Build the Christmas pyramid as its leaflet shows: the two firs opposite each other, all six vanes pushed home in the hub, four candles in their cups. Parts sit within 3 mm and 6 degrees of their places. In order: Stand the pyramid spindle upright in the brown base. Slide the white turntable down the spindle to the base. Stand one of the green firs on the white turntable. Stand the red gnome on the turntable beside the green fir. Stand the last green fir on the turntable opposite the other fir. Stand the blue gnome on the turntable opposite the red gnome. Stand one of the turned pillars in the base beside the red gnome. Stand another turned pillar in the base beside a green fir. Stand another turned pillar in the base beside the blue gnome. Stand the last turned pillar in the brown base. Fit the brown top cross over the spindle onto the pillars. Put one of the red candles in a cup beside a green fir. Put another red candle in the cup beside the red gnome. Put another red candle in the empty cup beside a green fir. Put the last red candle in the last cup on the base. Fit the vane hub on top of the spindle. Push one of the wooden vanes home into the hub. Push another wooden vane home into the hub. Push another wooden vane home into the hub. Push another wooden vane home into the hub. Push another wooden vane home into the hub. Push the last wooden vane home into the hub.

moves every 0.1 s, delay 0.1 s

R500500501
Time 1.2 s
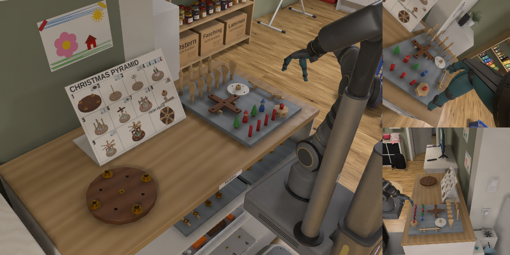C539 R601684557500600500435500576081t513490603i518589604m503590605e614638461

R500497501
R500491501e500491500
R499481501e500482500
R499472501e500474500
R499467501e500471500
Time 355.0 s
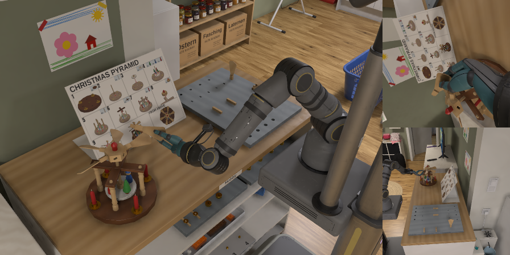C539 R478686468416464540489584552000t513535604i520545605m506546605e572636470

R505519438492518486500
R497519452492517483500
R488514474493513486500
R483508491495508490500
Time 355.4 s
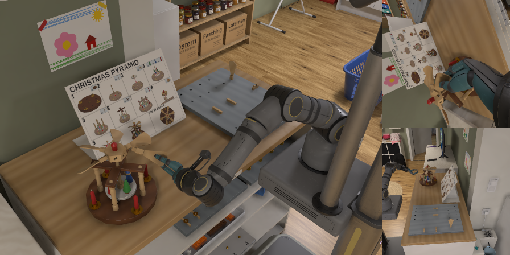C539 R480692448421478558509589545000t513535604i520545605m506546605e565650458

R486502502
hold
hold
hold
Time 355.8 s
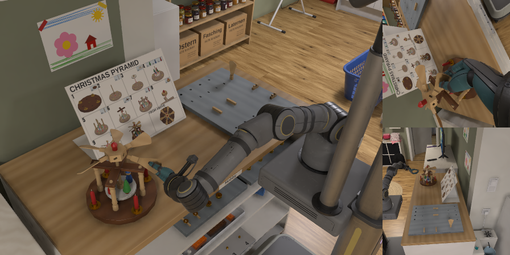C539 R476694445424488564520589541000t513535604i520545605m506546605e561660454

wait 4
R500499502
hold
hold
R500498502
R500497503499500499500
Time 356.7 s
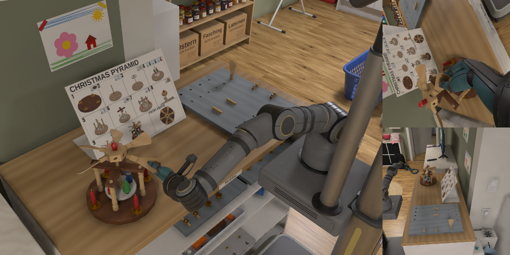C539 R476694446424488564520589541000t513535604i520545605m506546605e561660454

R500496503498499498500
R499496504
R499496504497499497500
R498496504
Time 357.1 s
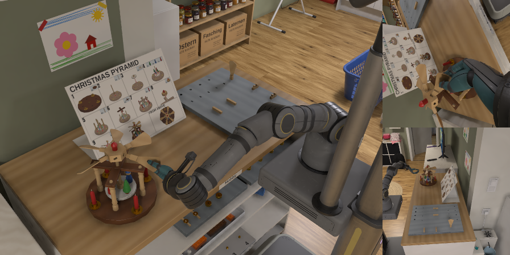C539 R475693446423490563521589540000t513535604i520545605m506546605e561659455

R496497504498499498500
R494498505
R493499505
R492499505
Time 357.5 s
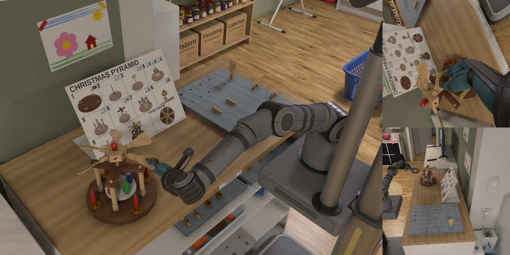C539 R474693447423493563523590538000t513535604i520545605m506546605e561659456

hold
hold
hold
hold
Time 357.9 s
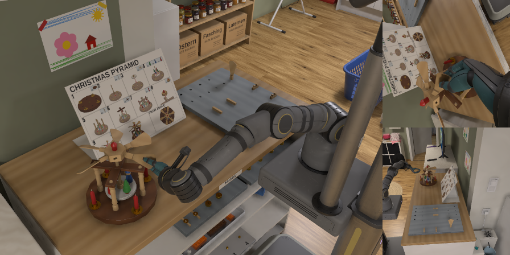C539 R472693448423493563523590538000t513535604i520545605m506546605e560660456

hold
R498500502
R495500503499501501500
R493500503
R493500504
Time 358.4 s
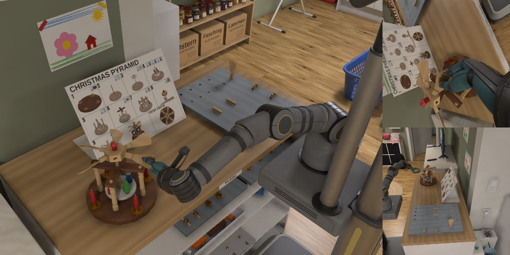C539 R471693448423493563522590538000t513535604i520545605m506546605e560661455

R496500505500497500500
R499500508500494500500
R502499511500489500500
R504499514500486500500
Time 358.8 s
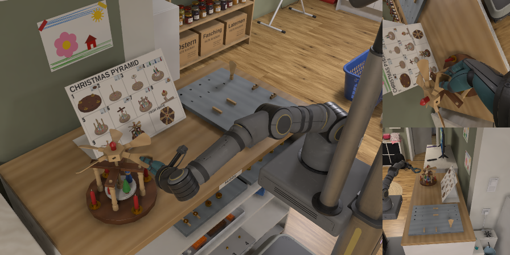C539 R470693449421493561521590538000t513535604i520545605m506546605e560661456

R506499517500482500500
R506499519500480500500e519454527
R506499521499479500500
R504500521499479500500
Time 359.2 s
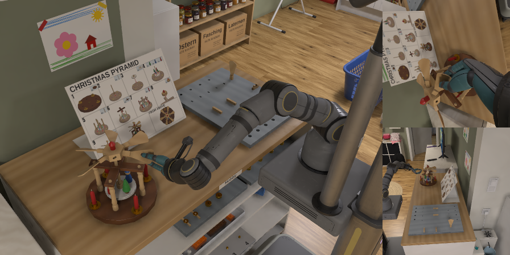C539 R471693453411492545513590542000t513535604i520545605m506546605e563648464

R503500522499479499500
R502500521500479499500
R501500521500479499500
R500500521500479500500
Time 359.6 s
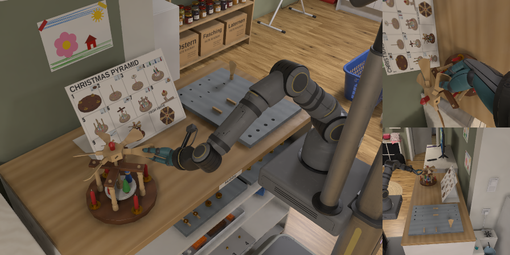C539 R471693459403492524503590543000t513535604i520545605m506546605e570637472

R498500521500479500500
R497500521500478500500
R496500520500478499500
R495500520500478499500
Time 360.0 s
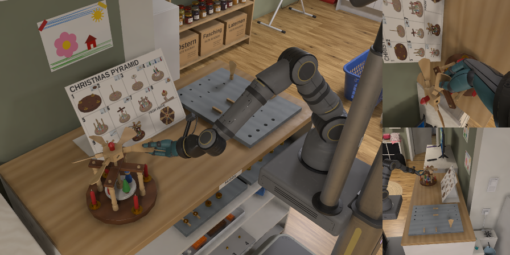C539 R470693464400492501493590543000t513535604i520545605m506546605e576631478

R495499520500479499500t503513495
R494499518500480500500
R495500516500482500500
R495500514500485500500
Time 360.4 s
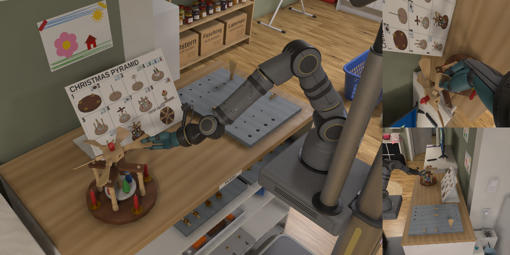C539 R468693469402492479484590540000t513535604i520545605m506546605e579628484

R496500512500488499500
R497500509500491499500
R498499506500494500500
hold
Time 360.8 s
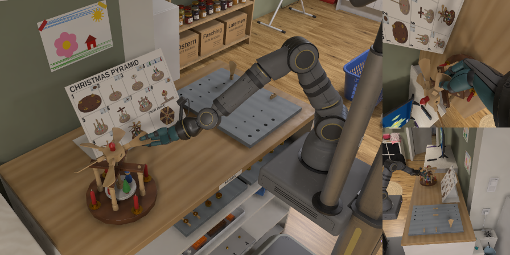C539 R467693472406493467480590538000t513535604i520545605m506546605e579629490

hold
hold
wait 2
R500500501t501507498i499496499m499497499
R500501502t501500500i500499500m500499500
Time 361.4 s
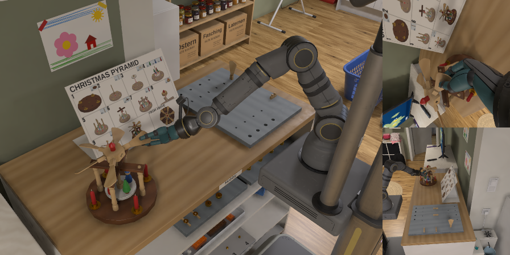C539 R467693472407493465479590538000t513535604i520545605m506546605e579629492

R499502502t500499500i500501500m500501500
R499502503t500499500i500502500m500502500
R499502503t500498500i500503500m500503500
R501502504t500498500i500503500m500503500
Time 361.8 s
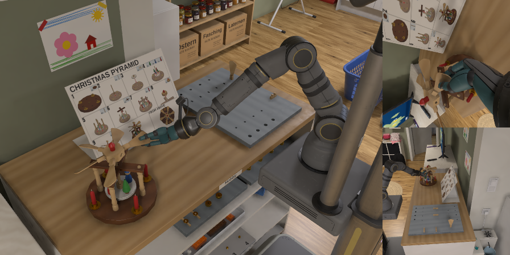C539 R466693472407493465479590538001t513533605i520546606m505547605e579629492

R509503509t500491500i500508500m500508500
R520503516t500488500i500511500m500511500
R532503527502500498500m500509500
R540503537503501495500
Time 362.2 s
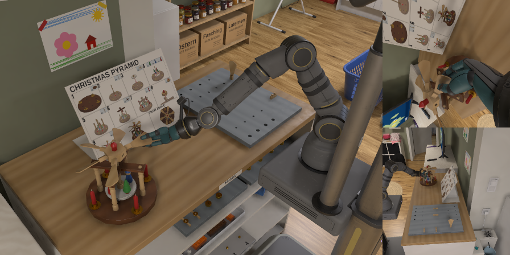C539 R468695474407493465479590538015t513526605i520554606m505554605e580629494

R542504549506501491500
R539504560508502488500
R534504568510503485500t500499500
R530504573511503484500t500504500i500496500m500498500
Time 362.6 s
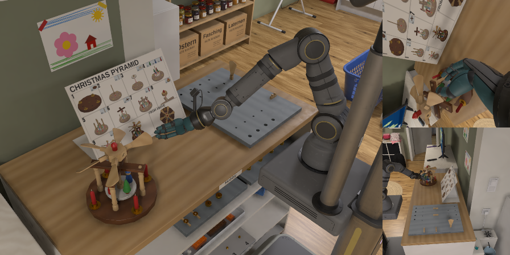C539 R480696487406501466486589542026t513520605i520559606m505559605e590624497

R527505574511503483500t500503500i500497500m500499500
R526504575511503484500t500508498i499496499m500497499
R525504575511503484500t500502500i500498500m500497500
R525504575510503484500t500504499i500496499m500498500
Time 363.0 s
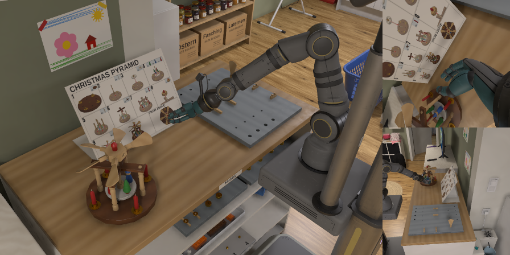C539 R489698509407521470502585553021t513524604i520556606m505558605e596622498

R525505575510503483500t500498501i500499500
R526505575510504483500t500501500i500498500m500499500e498505513
R527506574510504482500t500498500i500501500
R529506573511504482500t500499500
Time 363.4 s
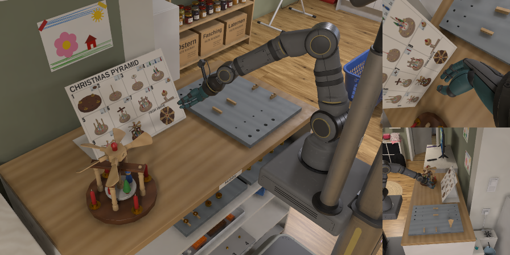C539 R496700532411539476518577561017t513525604i520554605m505556605e597623501

R531506572511504482500
R533506571510504482500
R535505569510504481500
R537505568510505481500
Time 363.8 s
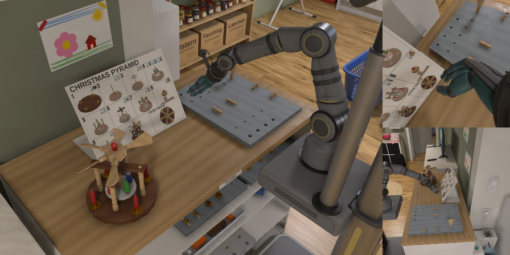C539 R506703555420558485534565568017t513524604i520554605m505555605e596625506

R539503567510505482500
R541503566509505482500
R541501566509505483500
R541499565508504484500
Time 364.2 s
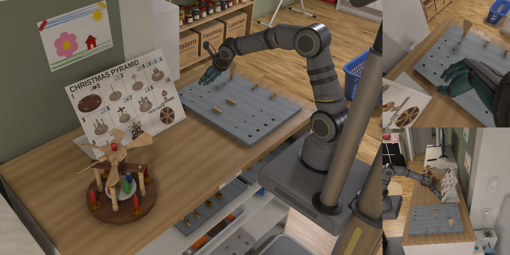C539 R518705576432574495549550572018t513524604i520554605m505555605e593628511

R541498565508504484500e496515524
R541497566508504485500
R541496566508505485500
R540496567508505486500
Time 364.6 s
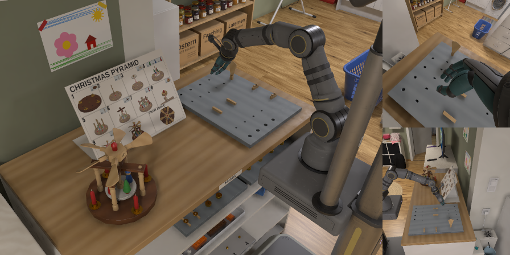C539 R531705596446584504559534573018t513524604i520554605m505555605e592632518

R539497566508505486500
R538500566509504486500
R535504561509504486500
R531509554509504486500
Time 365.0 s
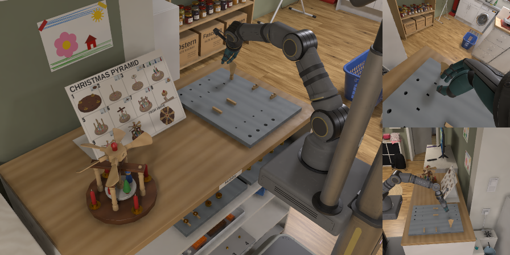C539 R543704617460591513567519572018t513524604i520554605m505555605e589640527

R523514540508504488500
R515517526506503490500
R507514514
R503508506503501497500
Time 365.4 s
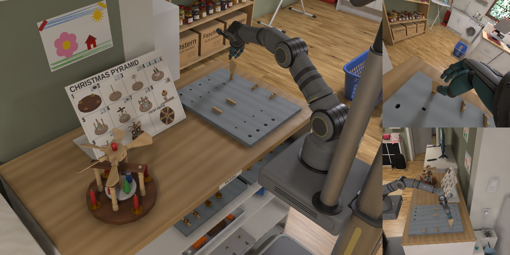C539 R552708632473594522571504570018t513524604i520554605m505555605e586651534

hold
hold
hold
hold
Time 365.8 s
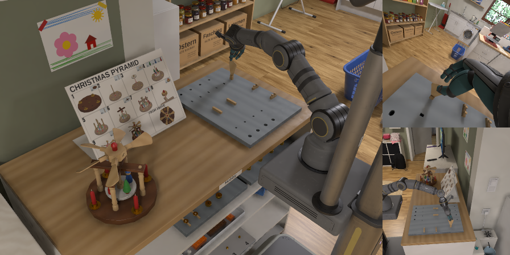C539 R553710633476594524572500570018t513524604i520554605m505555605e585653534

hold
hold
R501500499
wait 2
R500500500
hold
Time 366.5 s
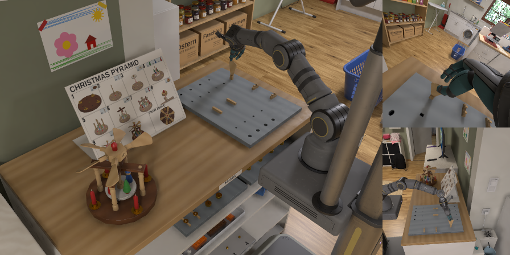C539 R553710633476594524572500570018t513524604i520554605m505555605e585652534

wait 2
R500512500
R500523500
R500531500500500499500
R500531500
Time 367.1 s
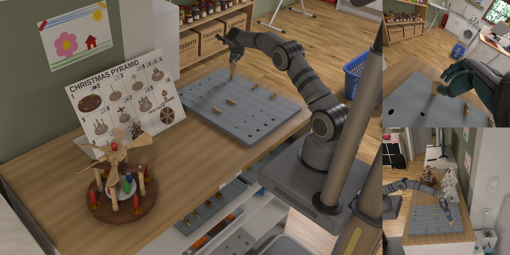C539 R553714633476594524572500570018t513524604i520554605m505555605e585653534

R501522500
hold
hold
R500501500t500502500i500498500m500498500
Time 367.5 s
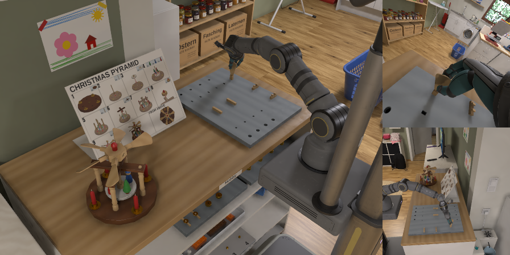C539 R553721633477594524572499570018t513524604i520554605m505555605e583656535

Rt500504500i500496500m500496500
hold
Rt500504500i500496500m500496500
Rt500503500i500496500m500496500
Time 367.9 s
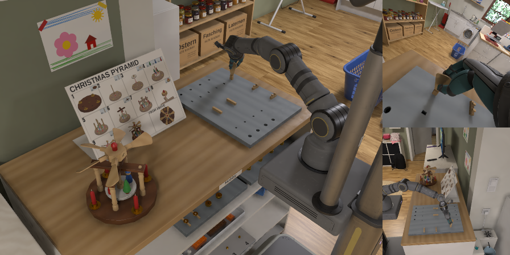C539 R553721633477594524572499570011t513528604i520551605m505551605e583656535

Rt500503500i500496500m500496500
Rt500503500i500495500m500496500
Rt500504500i500495500m500496500
Ri500495500m500496500
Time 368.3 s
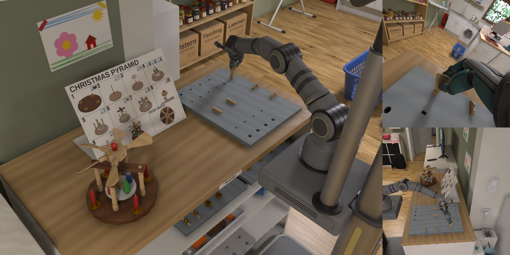C539 R553721633477594524572499570003t513531604i520546605m505547605e583656535

Rt500504500m500495500
Rt500503499i499498499m500499499
Rt501509497i499496498m500497498
Rt501515494i498494497m499496497
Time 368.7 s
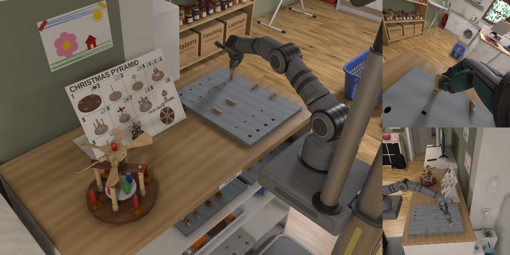C539 R553721633477594524572499570000t513532605i520544606m506545605e583656535

Rm499495497
Rt501514494i498493497m499493496
Rm500493497
R500499500
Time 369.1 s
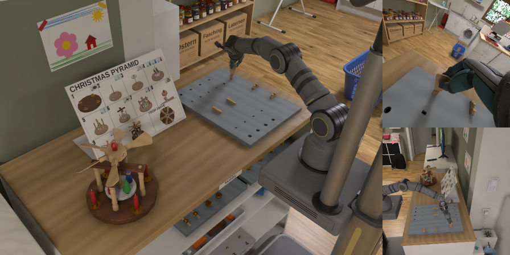C539 R553721633477594524572499570000t513534604i520544605m505544605e583656535

R500493500
R500487500
R500482500
R501482499
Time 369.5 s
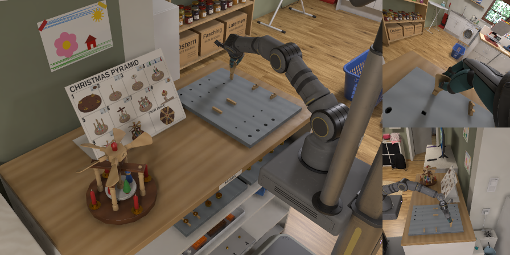C539 R553719633477594525572499570000t513534604i520543605m506544605e583656535

R501486499
hold
hold
hold
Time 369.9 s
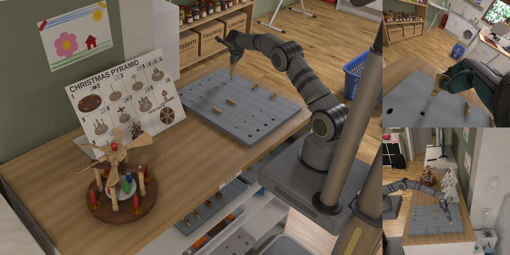C539 R553715633477594525572499570000t513534604i520543605m506544605e584654534

hold
R500489498499499504500
R499478493498498508500
R497466481496497516500
R493460466494496523500t502514495m498493496e533452478
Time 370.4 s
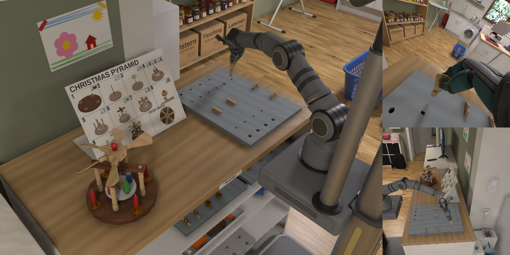C539 R553712632474594524571502570000t513534604i520543605m506544605e585652534

R489462451493496528500e539446469
R484468440492496530500
R480475433493496531500
R477482430493497531500
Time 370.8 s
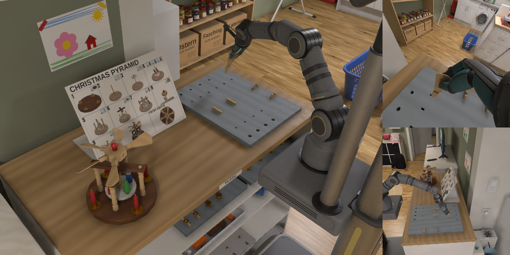C539 R549701620450585517565524572000t513534604i520543605m504544605e595636525

R475488429494498530500
R472492429494500529500
R469496430495501529500
R466498431496503528500
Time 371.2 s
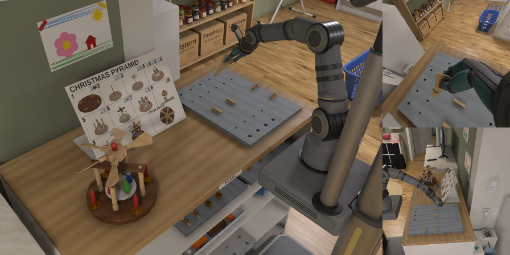C539 R541696598425565511551548572000t513534604i520543605m504544605e604625512

R464501433497504527500
R462502434498506526500
R460504435498508525500
R458504435499509524500
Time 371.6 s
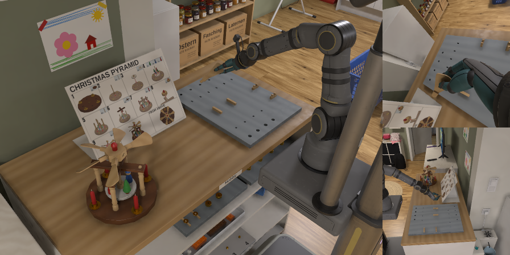C539 R529694577409540512537563568000t513534604i520543605m504544605e607621501

R457503434499511523500
R458502434499513522500
R462500432499515521500
R467498431498516520500
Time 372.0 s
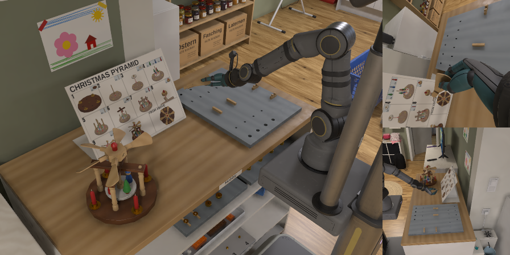C539 R515694557404516522526572564000t513534604i520543605m504544605e604620495

R475494428498517518500
R483490426497517516500
R493485425496517513500
R502480426495516511500
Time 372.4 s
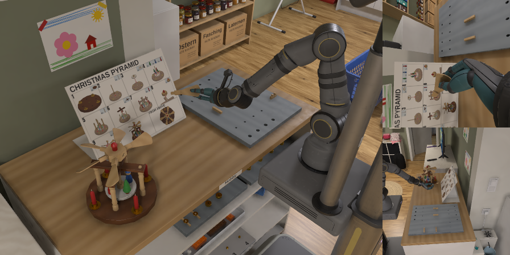C539 R506692536408497538522578559000t513534604i520543605m504544605e599621494

R510477427495515509500
R516475429494514508500
R520473430494513507500
R523472432493513506500
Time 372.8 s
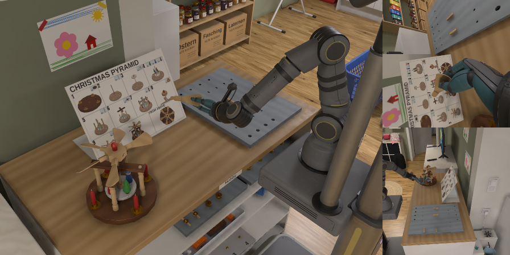C539 R508686513416489553522583551000t513534604i520543605m504544605e598621488

R523473437493512505500
R521476444493511504500
R515482455494510503500
R509487466495508503500
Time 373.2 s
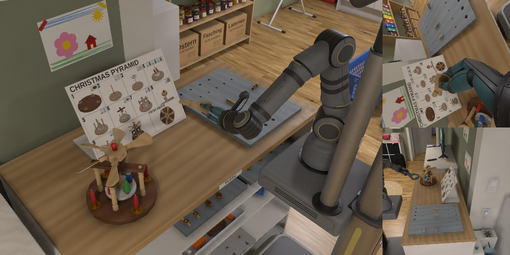C539 R515678493424489564523588542000t513534604i520543605m504544605e600620484

R504492480
R502496490498503501500
hold
R500499500
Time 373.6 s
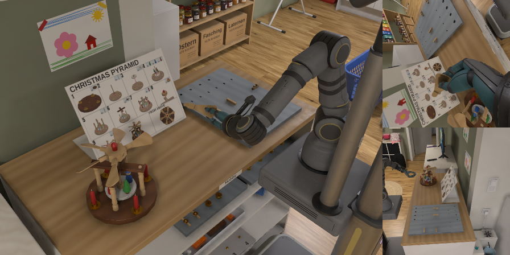C539 R517675484429490570524590537000t513534604i520543605m504544605e597621483

hold
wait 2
R500499502i498492497m500494497
R500499503
hold
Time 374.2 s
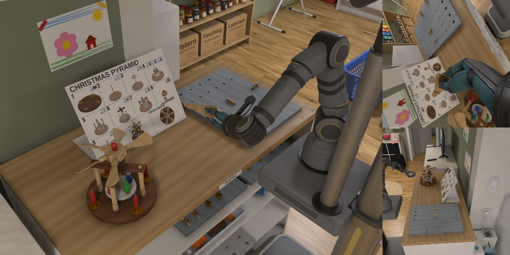C539 R517675484429491570524590537000t513534604i520544605m504544605e596621483

R500499503
hold
hold
hold
B500503500
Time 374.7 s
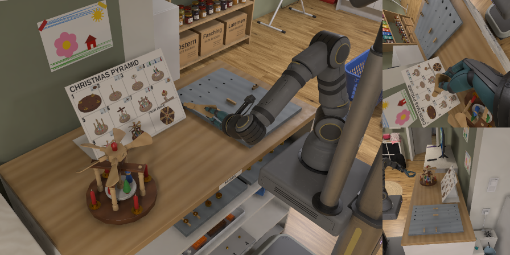C539 R517674484429490570524590537000t513533604i520543605m505544605e597621483

B500512500
B500526500
B500540500
B500551500
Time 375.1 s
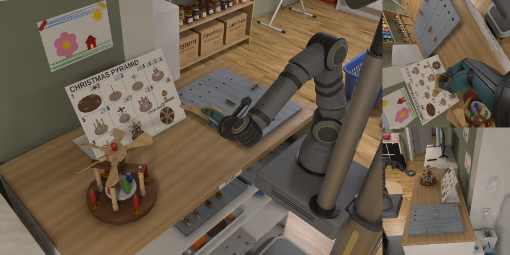C539 R513674480429490570524590536000t513533604i520543605m505544605e593621480

B500559500
B500563500
B500564500
B500562500
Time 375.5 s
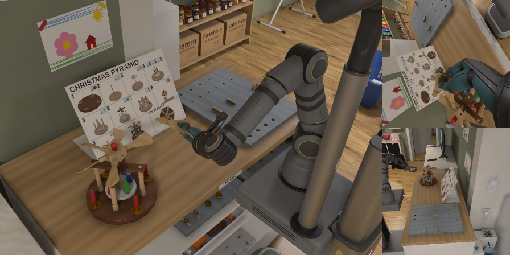C539 R494674462429491570524590537000t513533604i520543605m505544605e576621464

B500557500
B500548500
B500536500
B500522500
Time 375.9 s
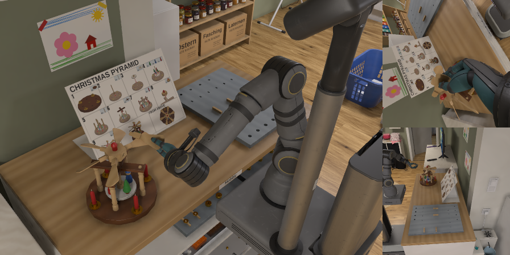C539 R478674447429490570524590537000t513533604i520543605m505544605e559621448

hold
hold
hold
hold
